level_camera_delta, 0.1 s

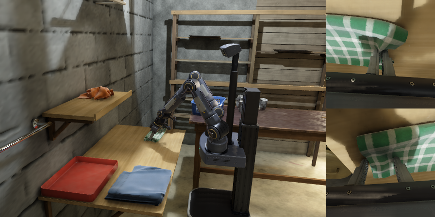R -24 754 2031, -42 91 8, -27 -4 -96, 50. L -79 749 1823, -41 91 12, -28 0 -96, 5. Base. Camera 770, 1 27 96, 100 -2 0

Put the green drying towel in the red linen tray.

R500503502501500499497 L500500500500500500499
